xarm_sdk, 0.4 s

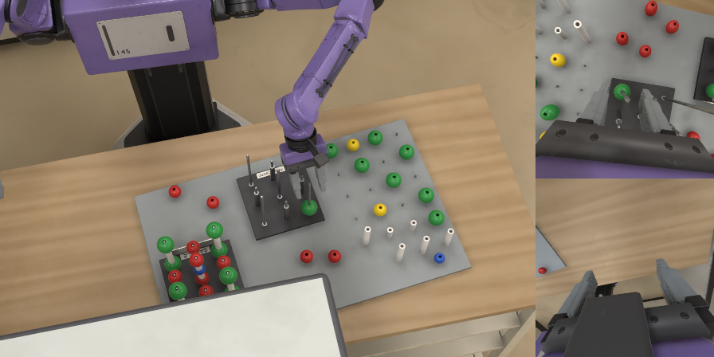R 528 -363 1089, 0 0 -100, 0 -100 0, 94. L 538 333 937, 42 7 -90, 16 -99 0, 46. Base. Camera 1349 202 2542, -47 2 -88, 13 99 -4
right.set_servo_cartesian([528.0, -363.5, 1089.0, -180.0, 0.0, 0.0])
right.set_gripper_position(850)
left.set_servo_cartesian([538.2, 332.7, 937.5, -179.9, -25.3, 9.4])
left.set_gripper_position(420)
base.move(0.0, 0.0, 0.0)

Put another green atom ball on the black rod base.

right.set_servo_cartesian([528.0, -363.6, 1088.8, -180.0, 0.0, 0.0])
left.set_servo_cartesian([494.6, 396.3, 996.2, -180.2, -24.8, 9.5])
left.set_gripper_position(433)
